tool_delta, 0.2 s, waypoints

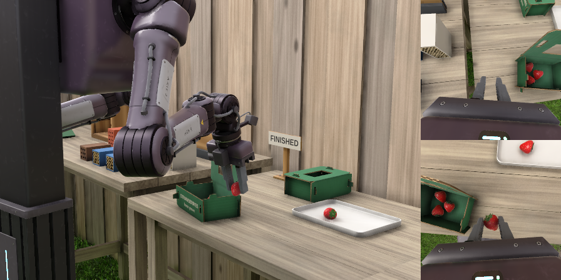R 65 373 1403, 19 96 19, 72 0 -69, 33. L -132 348 1684, 45 87 21, 43 0 -90, 22. Base. Camera 480, 0 18 98, 100 0 0

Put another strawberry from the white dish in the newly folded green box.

R511458505497502517499 L501500501500500500500 B500500500
